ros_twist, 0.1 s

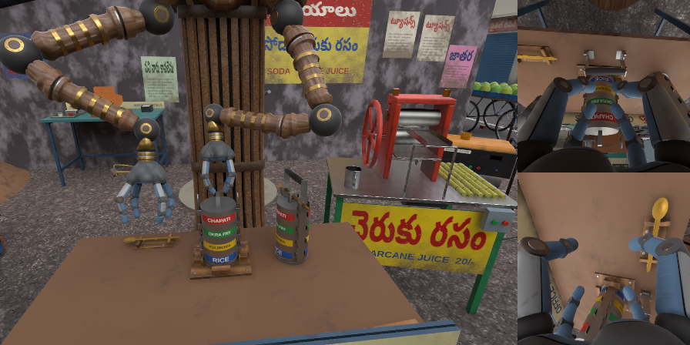R 438 -278 178, 35 -4 -93, -62 74 -26, 128, tips 0 -74 179, 74 -1 179, 0 74 179, -74 0 179. L 305 -43 202, 40 3 -92, -69 66 -28, 48, tips 0 34 178, 34 0 179, 0 -34 179, -33 0 178. Base. Camera 1343 -14 680, -92 11 -37, 11 99 0

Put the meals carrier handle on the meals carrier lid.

right_twist: {linear: {x: 0.000, y: 0.000, z: 0.000}, angular: {x: 0.00, y: 0.00, z: 0.00}}
right_gripper: {position: 0.129}
right_thumb: {thumb_x: 0.000, thumb_y: 0.000, thumb_z: 0.000}
right_index: {index_x: 0.000, index_y: 0.000, index_z: 0.000}
right_middle: {middle_x: 0.000, middle_y: 0.000, middle_z: 0.000}
right_ring: {ring_x: 0.000, ring_y: 0.000, ring_z: 0.000}
left_twist: {linear: {x: 0.008, y: 0.001, z: -0.133}, angular: {x: 0.00, y: 0.00, z: 0.00}}
left_gripper: {position: 0.048}
left_thumb: {thumb_x: 0.000, thumb_y: 0.000, thumb_z: 0.000}
left_index: {index_x: 0.000, index_y: 0.000, index_z: 0.000}
left_middle: {middle_x: 0.000, middle_y: 0.000, middle_z: 0.000}
left_ring: {ring_x: 0.000, ring_y: 0.000, ring_z: 0.000}
cmd_vel: {linear: {x: 0.000, y: 0.000}, angular: {z: 0.00}}
